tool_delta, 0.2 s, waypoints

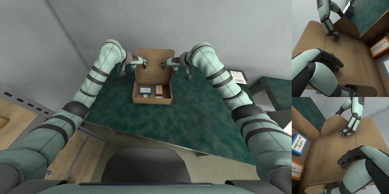R 129 383 434, 1 95 31, -86 -14 48, 51, tips 13 7 104, 18 70 105, 4 71 105. L -39 382 444, 2 95 31, -91 14 -38, 51, tips 13 -7 104, 18 -70 105, 3 -73 106. Base. Head 0 49. Camera 1345, 0 84 55, 100 0 0

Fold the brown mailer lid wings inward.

R506514501501500499484t500506500i500500500m500500500 L508486501500500502497t503498500i500500500m500502500 B500500500
